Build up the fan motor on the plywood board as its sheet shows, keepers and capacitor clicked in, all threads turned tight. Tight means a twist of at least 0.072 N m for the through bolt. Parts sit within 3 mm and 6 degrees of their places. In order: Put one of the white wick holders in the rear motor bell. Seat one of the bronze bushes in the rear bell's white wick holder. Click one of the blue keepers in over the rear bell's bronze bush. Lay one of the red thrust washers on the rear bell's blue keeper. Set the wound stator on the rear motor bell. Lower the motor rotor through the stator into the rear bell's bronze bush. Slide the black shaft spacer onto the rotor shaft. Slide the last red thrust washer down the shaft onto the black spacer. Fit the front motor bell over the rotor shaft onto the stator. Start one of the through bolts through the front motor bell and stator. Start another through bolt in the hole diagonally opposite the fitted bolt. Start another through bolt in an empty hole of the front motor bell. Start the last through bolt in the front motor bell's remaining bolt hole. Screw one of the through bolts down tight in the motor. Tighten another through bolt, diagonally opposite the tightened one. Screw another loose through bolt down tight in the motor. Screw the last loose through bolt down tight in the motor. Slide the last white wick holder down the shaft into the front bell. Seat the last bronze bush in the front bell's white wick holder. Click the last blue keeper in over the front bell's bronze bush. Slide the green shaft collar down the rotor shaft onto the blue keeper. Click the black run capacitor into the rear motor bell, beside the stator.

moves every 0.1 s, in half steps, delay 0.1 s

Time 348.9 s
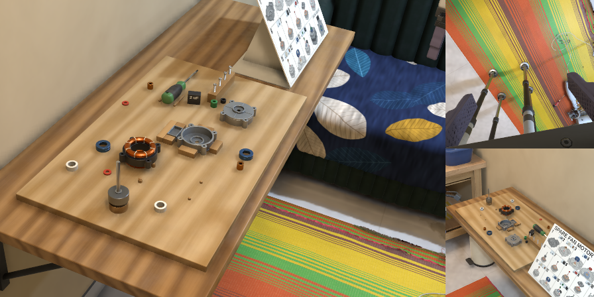C537 R632640546500600500560500580110e713615524

hold
Re498512510
Re494530528
Re487542540
Re491536531
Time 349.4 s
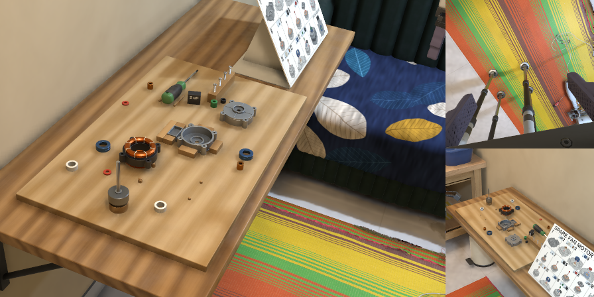C537 R632640546500600500560500580110e712618526

hold
hold
hold
B505501500
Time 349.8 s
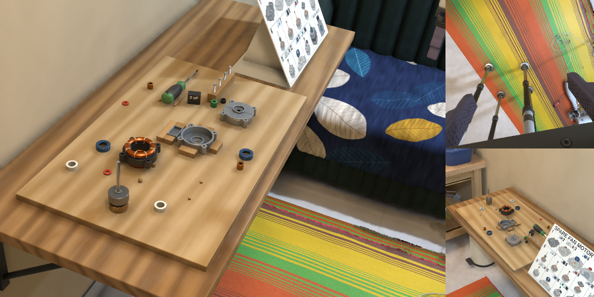C537 R632640546500600500560500580110e711623530

B515503500
B530506500
B543508500
B553510501
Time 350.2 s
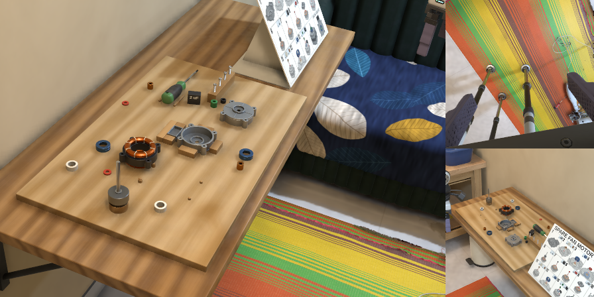C537 R625640550499600500560500580110e706622533

B559512501
B561512501
B559512500
B554511500
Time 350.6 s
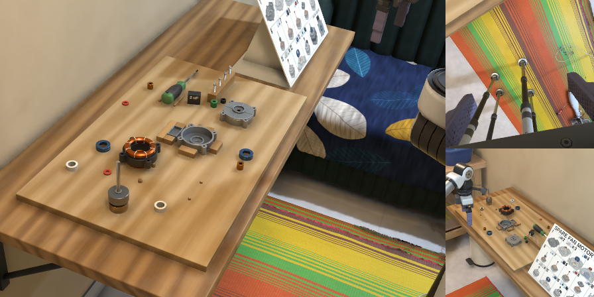C537 R601640561500600500559500580110e684622543

B546509500
B535506500
B521504500
hold
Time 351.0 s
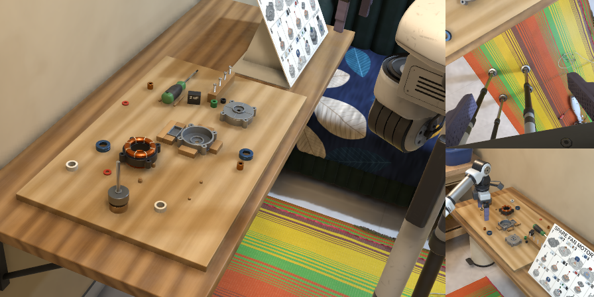C537 R584640569500600500559500580110e665622552

hold
hold
hold
hold
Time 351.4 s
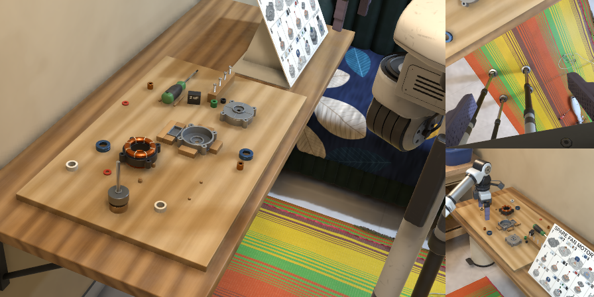C537 R585640569500600500559500580110e664622553

hold
hold
R480500492500506500460e494474492
R458500479500514500460e483454493
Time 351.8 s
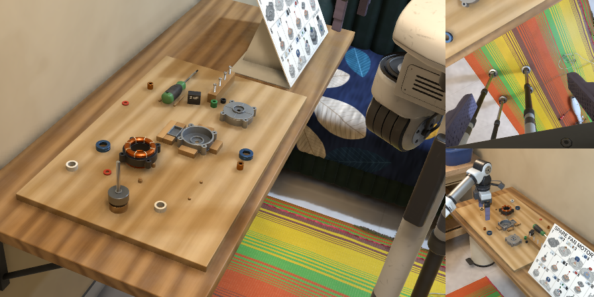C537 R584640569500600500560500580110e664622553

R431500465500522500460e460460518
R411502457500528500500e433476549
R396506449500532500500e411490567
R393510442500534500460e398492569
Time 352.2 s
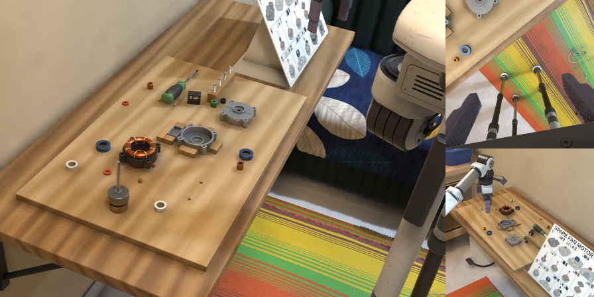C537 R568640561500600500573500569092e655615557

R395518434498534501460e393496563
R400528430499536503470e398490547
R409540425501536502500e409474523
R416548421501536502500e403486524
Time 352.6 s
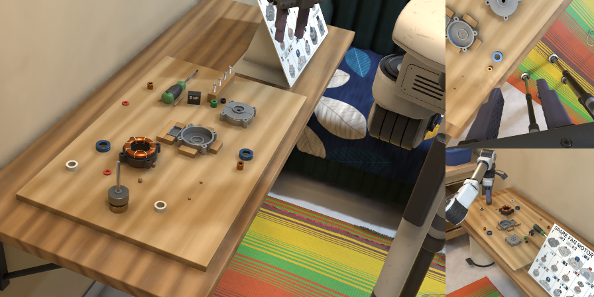C537 R547645547500600500588500548040e633612570

R419552420500536500500e388512536
R421556419498534501500e376528538
R421556419499534503500e369534528
R421556419499534503500e372526513
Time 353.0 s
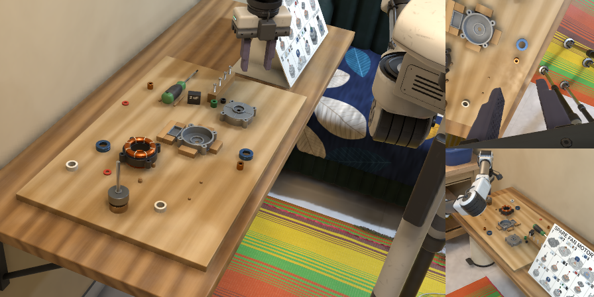C537 R530656530501600500597499524040e609612575

R421556419501534502500e370526500
R419556420501534502500e369532492
R418556418499534503500e369534481
R418556418498534501500
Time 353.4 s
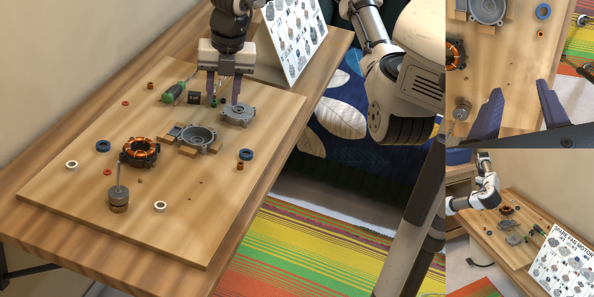C537 R514668513501600500600499499040e581618576

R419556420498534501500e389514457
R423556422501534502500e391534456
R432556431501536502500e407534457
R443558444499536503500e428524460
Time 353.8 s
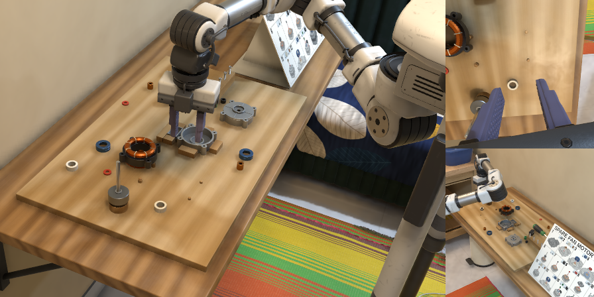C537 R498680496501600500597499475040e556623568

R457558459499524503500
R467558470
R476562479
R483566484
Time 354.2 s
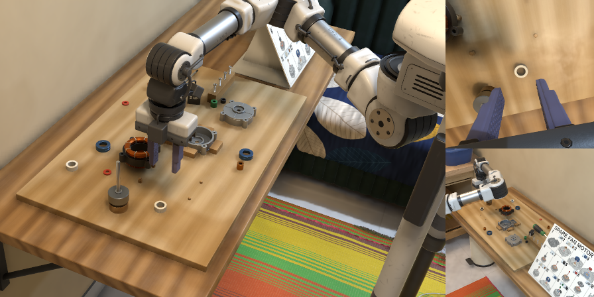C537 R489692487501600500592500461040e544628560

R489564492
R494556496
R497534499
hold
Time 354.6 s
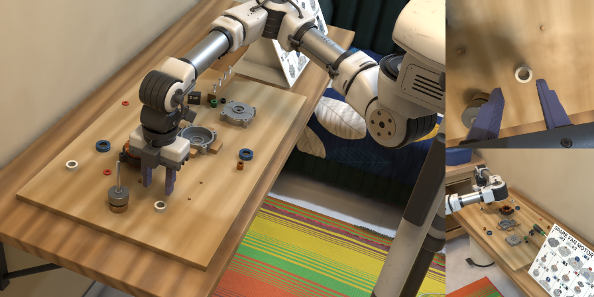C537 R487704485500600500592500461040e540634559

R502502499
hold
R500500500 E499500
E493500
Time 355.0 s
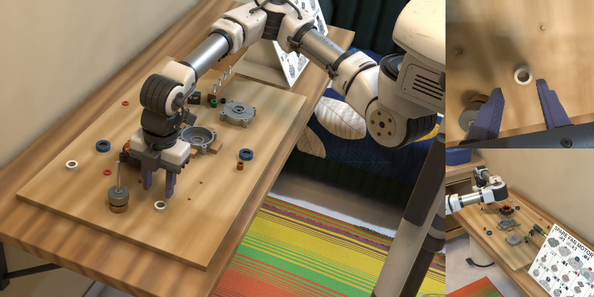C537 R487705485500600500592500461040e539635559

E487500
E485500
hold
hold
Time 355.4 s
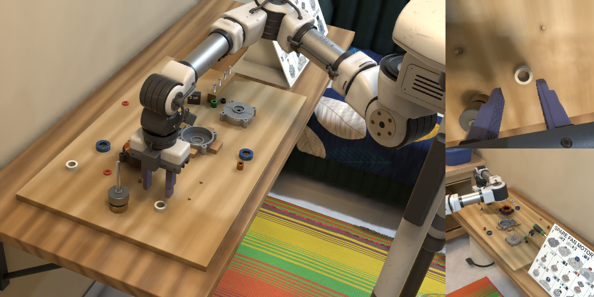C537 R487705485500600500592500461040e540635559

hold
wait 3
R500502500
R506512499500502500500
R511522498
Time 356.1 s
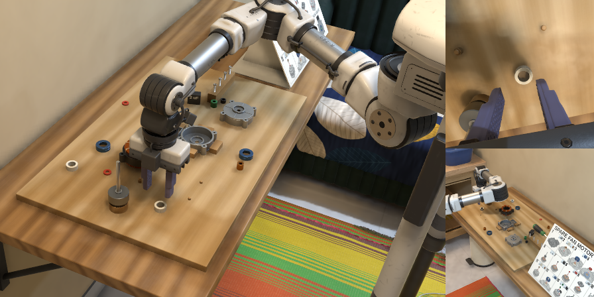C537 R487705485500600500592500461040e540635559

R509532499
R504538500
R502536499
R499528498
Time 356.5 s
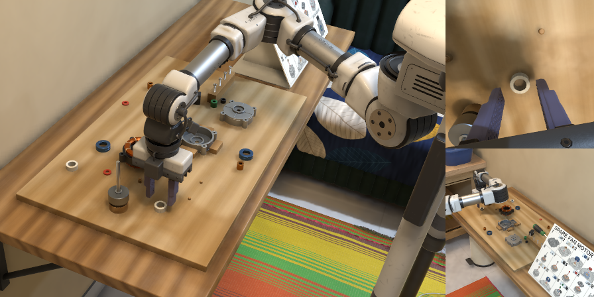C537 R489711485500600500592500460040e539638559

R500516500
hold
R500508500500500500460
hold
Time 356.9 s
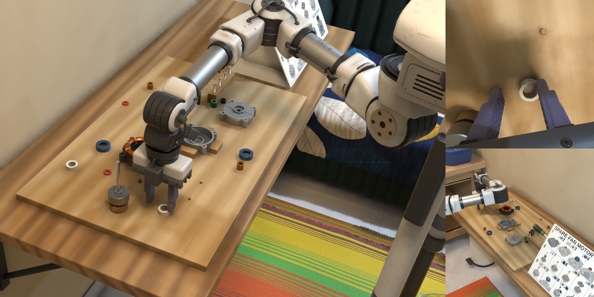C537 R489714485500600500592500461040e539639559

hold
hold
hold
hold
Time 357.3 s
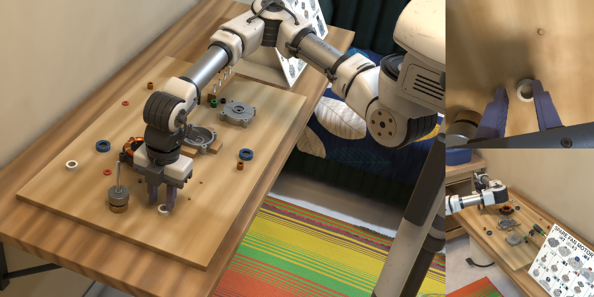C537 R489714485501600499592499461022e539639559

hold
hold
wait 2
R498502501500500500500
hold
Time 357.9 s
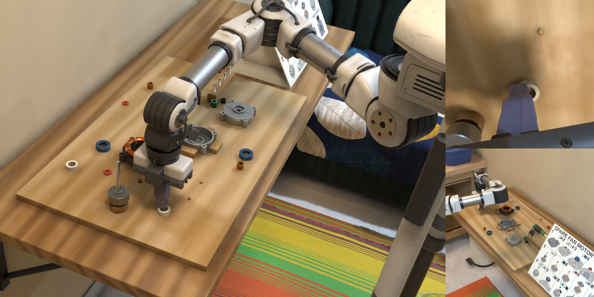C537 R489714485500600499592499461000e539639559

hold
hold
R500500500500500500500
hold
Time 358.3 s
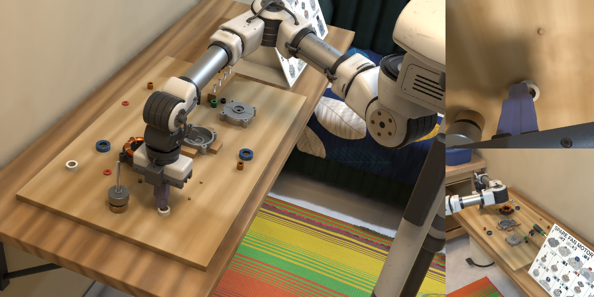C537 R489714485501600499592499461000e539639559

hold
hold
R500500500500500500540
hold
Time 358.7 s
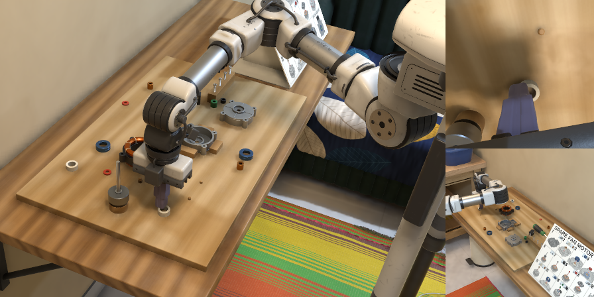C537 R489714485501600499592499461000e539639559

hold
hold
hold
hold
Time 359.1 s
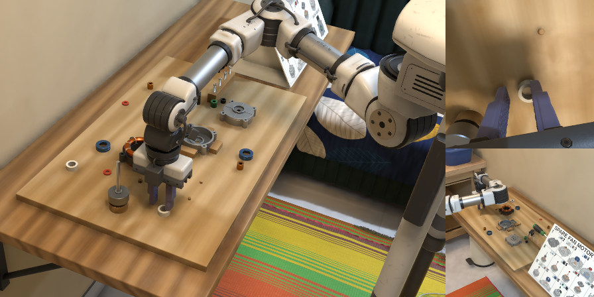C537 R489714485501600499592499461034e539639559

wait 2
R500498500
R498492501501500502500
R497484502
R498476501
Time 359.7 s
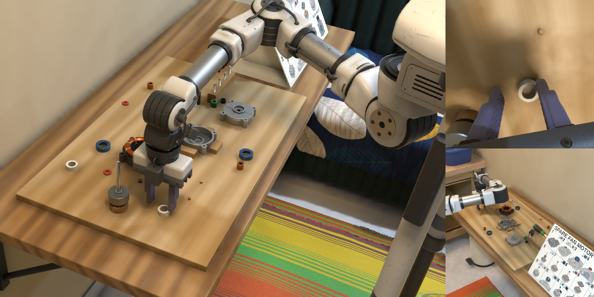C537 R489713485500600499592499461040e539639559

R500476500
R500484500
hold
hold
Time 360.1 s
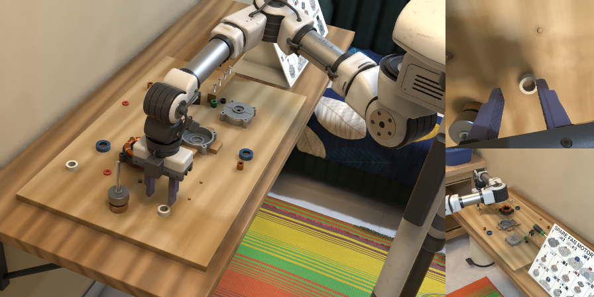C537 R489709485500600500592500461040e540636559

R502502499
R508510491
R515520482
R512528484
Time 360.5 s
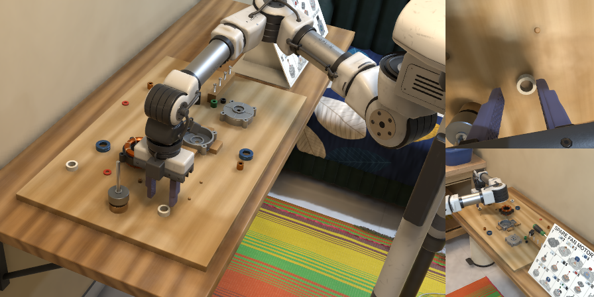C537 R490710484500600500592500461040e539637559

R503530494
R500522500
hold
hold
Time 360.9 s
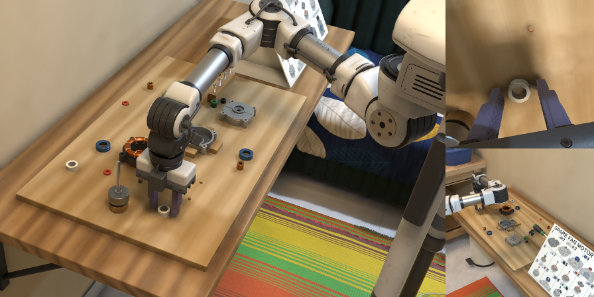C537 R491715482500600500592500461040e538639558

R500498500500500500460
hold
hold
hold
hold
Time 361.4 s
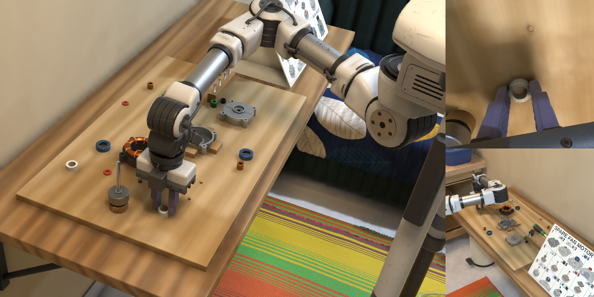C537 R491715482500600500592500461025e538639558

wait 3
R501478506
R504458519
R511454542
R516466567500498500500
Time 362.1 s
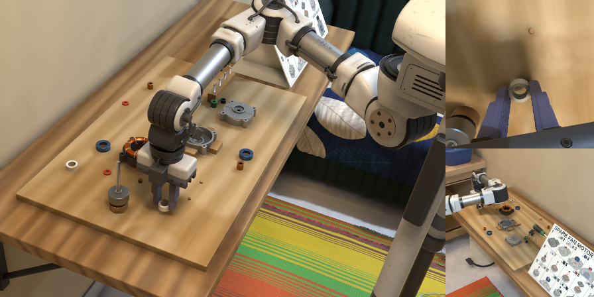C537 R491711484500600500592500461025e540637559

R522476598
R527480618
R529480626502498499500
R529482626
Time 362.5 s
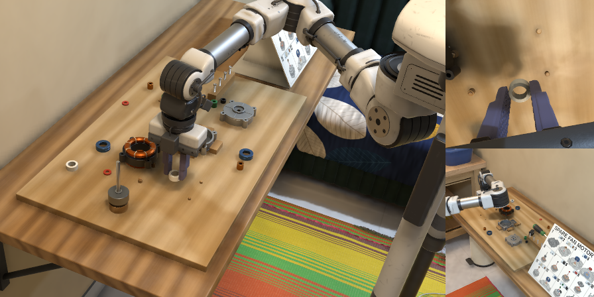C537 R495705503500600499592500461025e555633571

R528484629
R529488626500498500500
R527494614
R522506594
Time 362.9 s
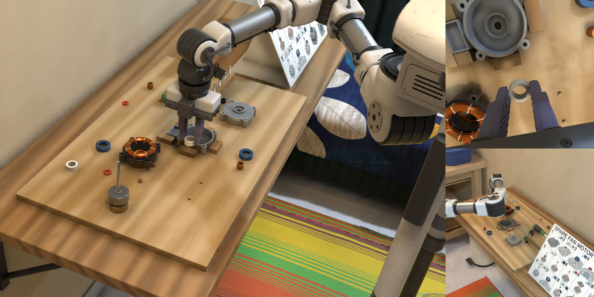C537 R501701530500600500593500463025e577633580

R515522565
R509536539
R503542517
R501540506
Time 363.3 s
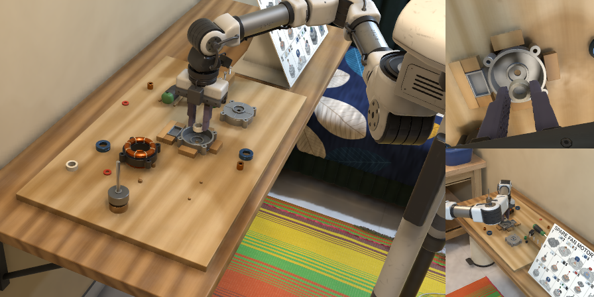C537 R505705545500600500593500463025e587635583

R500526500
hold
hold
hold
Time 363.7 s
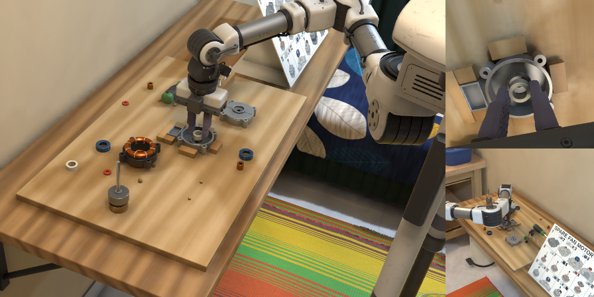C537 R505711545500600500593500463025e587638583

R498506501
R497512499
R497512499
R500510500
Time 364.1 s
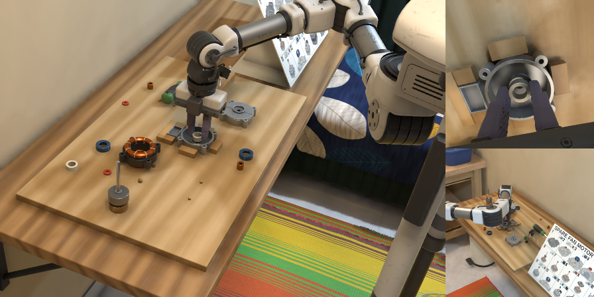C537 R504712545500600500593500463025e586639583

R500508500
R500508500
hold
R500502500
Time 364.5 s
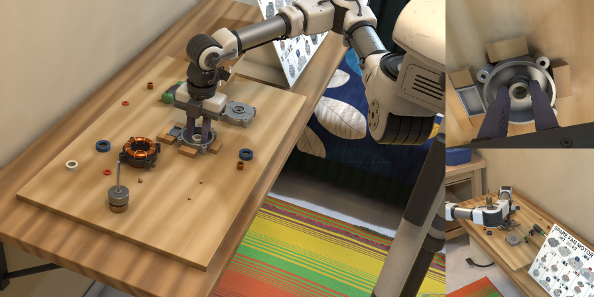C537 R504714545500600500593500463025e586640583

hold
hold
R500500500500500500510
R500500500500500500508
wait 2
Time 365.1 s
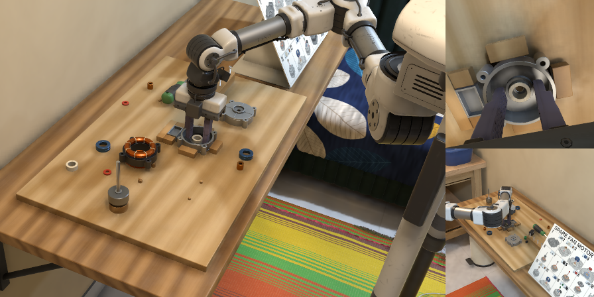C537 R504714545500600500593500463035e586640583

hold
hold
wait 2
R500478500
R502456496500500500497
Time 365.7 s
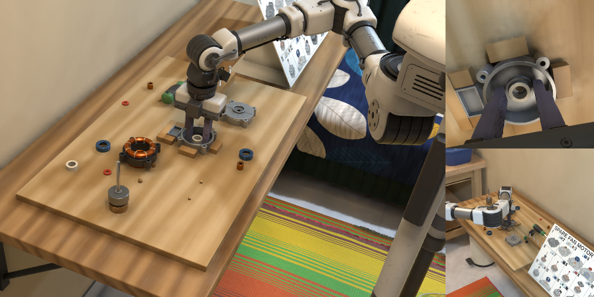C537 R504714545500600500593500463033e586640583

R515446487
R533448474e522478499
R557462455
R576476440
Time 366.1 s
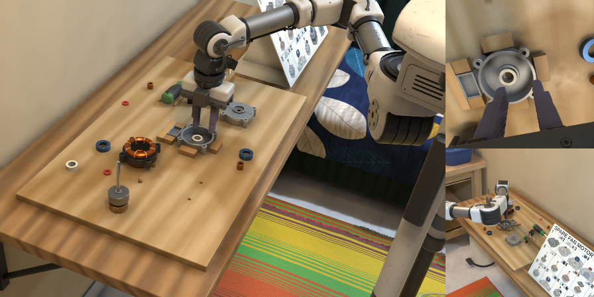C537 R509703542499600500593501463030e589635583

R584488433
R580494435
R563508450
R543522466
